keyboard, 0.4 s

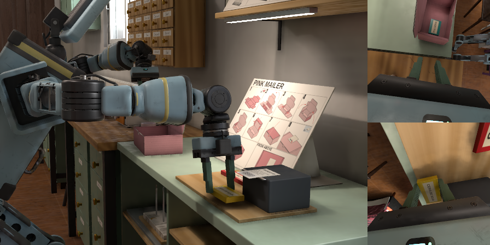R 88 326 1116, 8 98 -20, 92 1 40, 47. L -149 186 1952, 14 87 -48, -96 0 -27, 32. Base. Camera 362, 0 15 99, 100 0 0

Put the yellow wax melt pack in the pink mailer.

R> a24 r21 w69 i1 q3 x3
